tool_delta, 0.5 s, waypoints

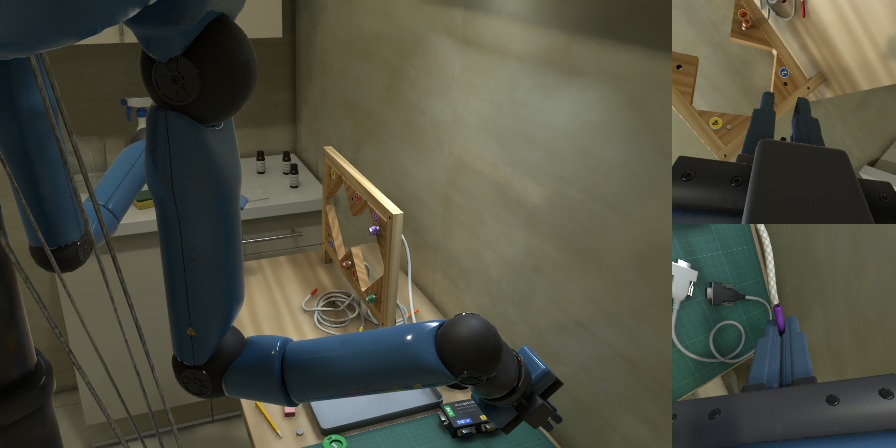R 292 578 626, 61 72 32, 70 -68 21, 5. L -199 541 1215, 82 57 -4, -44 66 61, 20. Base. Camera 731, 1 43 90, 100 -2 0

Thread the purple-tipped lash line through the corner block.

R646460552514502499495 L500499500 B500500500
